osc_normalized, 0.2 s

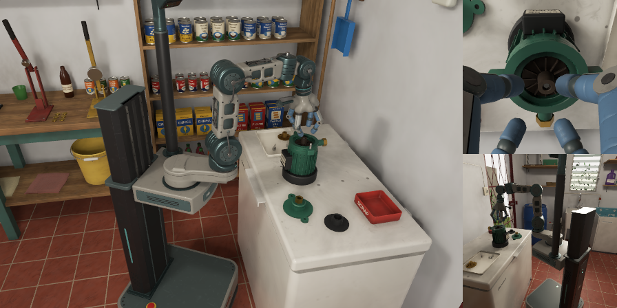R 490 259 248, 13 11 -99, 27 95 14, 51, tips 0 -35 157, 35 0 157, 0 35 157, -35 0 157. Base. Camera 589 -1018 927, -25 80 -54, 95 31 1

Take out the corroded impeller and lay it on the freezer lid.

[-0.033, 0.042, -0.005, 0.005, 0.007, 0.004, 0.35, 0.000, 0.000, 0.000, 0.000, 0.000, 0.000, 0.000, 0.000, 0.000, 0.000, 0.000, 0.000, 0.000, 0.000, 0.000]
